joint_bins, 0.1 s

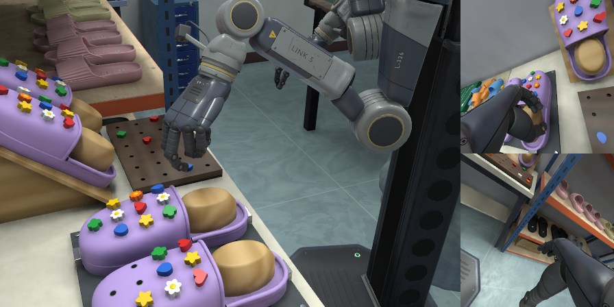R joints 85 -39 16 122 47 -91 -101, 139 -287 12, 0 0 -100, 100 0 0, 96, tips 15 -12 123, 21 106 124, 4 106 125, -13 107 122, -28 104 102. L joints 9 13 -13 109 -22 -97 42, 457 253 115, -2 -5 -100, -71 -70 5, 26, tips 15 -26 124, 24 -67 125, 7 -67 125, -10 -40 66, -22 -39 60. Torso joints 630. Base. Camera 456 934 523, -8 -86 -51, -100 9 1

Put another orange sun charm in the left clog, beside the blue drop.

128 128 128 128 128 128 128 255 128 128 128 128 128 128 128 128 128 128 128 128 128 128 128 120 125 121 129 125 129 134 69 128 128 128 128 128 128 128 128 128 128 128 128 128 128 128 128 128 128 128
